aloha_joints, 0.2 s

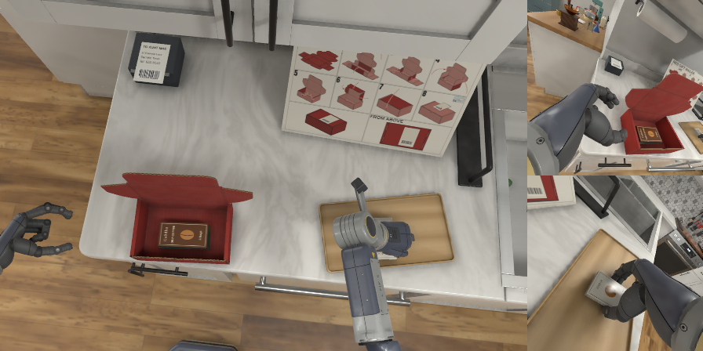R joints 48 81 -87 60 44 -90 94, 589 -468 934, 0 0 -100, 16 -99 0, 51, tips 15 12 124, 23 78 125, 6 78 125, -10 40 62, -21 40 56. L joints 82 52 -67 109 84 -58 49, 501 228 1080, 21 -86 -47, -96 -26 4, 52, tips 15 -13 124, 24 -80 125, 7 -81 125, -10 -40 66, -22 -39 59. Torso joints 580. Base. Camera 381 -195 1990, 30 3 -95, 11 -99 1
[1.430, 0.914, -1.163, 1.904, 1.465, -1.019, 0.852, 0.54, 0.015, -0.013, 0.124, 0.024, -0.080, 0.125, 0.007, -0.081, 0.125, -0.010, -0.040, 0.066, -0.022, -0.039, 0.059, 0.831, 1.410, -1.527, 1.051, 0.762, -1.573, 1.649, 0.53, 0.015, 0.012, 0.124, 0.023, 0.078, 0.125, 0.006, 0.078, 0.125, -0.010, 0.040, 0.062, -0.021, 0.040, 0.056, 0.580, 0.000, 0.000, 0.000]

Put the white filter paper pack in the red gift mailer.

[1.433, 0.911, -1.164, 1.906, 1.465, -1.019, 0.850, 0.54, 0.015, -0.014, 0.124, 0.024, -0.081, 0.125, 0.007, -0.081, 0.125, -0.010, -0.040, 0.066, -0.022, -0.039, 0.059, 0.882, 1.441, -1.496, 1.168, 0.764, -1.598, 1.677, 0.38, 0.016, 0.023, 0.123, 0.023, 0.071, 0.124, 0.006, 0.072, 0.124, -0.010, 0.040, 0.059, -0.021, 0.040, 0.054, 0.581, 0.000, 0.000, -0.001]
